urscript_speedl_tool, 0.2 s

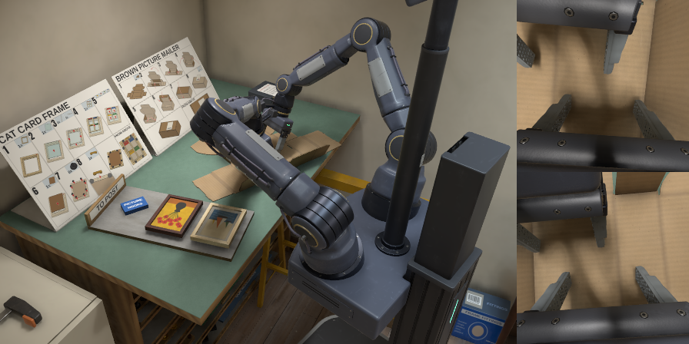R 30 889 1386, -31 92 -23, -60 0 80, 90. L 13 896 1313, 21 96 16, 59 0 -81, 87. Base. Camera 1803, 0 58 81, 100 0 0

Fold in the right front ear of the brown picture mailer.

speedl(in_tool([-0.183, -0.051, -0.084, -0.01, -0.41, -0.01]), a=5) # right
rq_move(70) # right
speedl(in_tool([-0.013, -0.002, 0.043, 0.00, 0.00, 0.00]), a=5) # left
rq_move(47) # left
set_base([0.000, 0.000, 0.00])
